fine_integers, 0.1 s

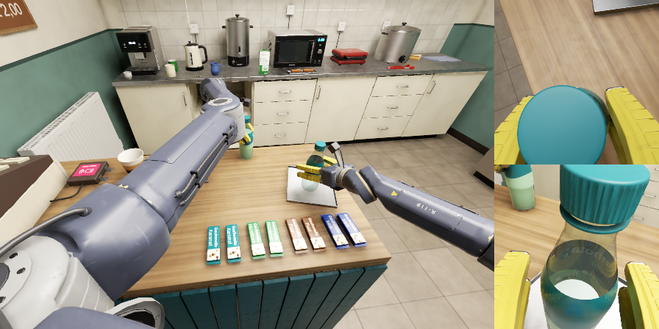R 729 155 97, 52 74 -42, 82 -57 0, 87. L 767 452 107, 20 -53 -82, -94 -35 -1, 57. Camera 93 44 596, 66 40 -63, 52 -85 0
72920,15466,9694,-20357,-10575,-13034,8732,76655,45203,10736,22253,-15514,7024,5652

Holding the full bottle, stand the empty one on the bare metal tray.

72953,15458,9701,-20357,-10575,-13036,8768,76686,45146,10628,22228,-15523,7025,4915
